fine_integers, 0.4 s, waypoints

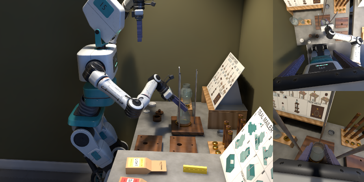R 568 -101 861, 71 6 -71, 8 -100 0, 50. L 303 4 1278, 0 0 -100, 0 -100 0, 128. Base. Camera 373 -1701 1555, -6 94 -34, 100 5 -3
56793,-10052,86085,-28706,-1217,-11901,5032,30279,393,127774,31405,14,15,12800,0,0,0

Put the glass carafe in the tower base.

56779,-9990,85207,-28711,-1247,-12020,4072,30266,394,127781,31404,13,19,12800,-22,-1,1
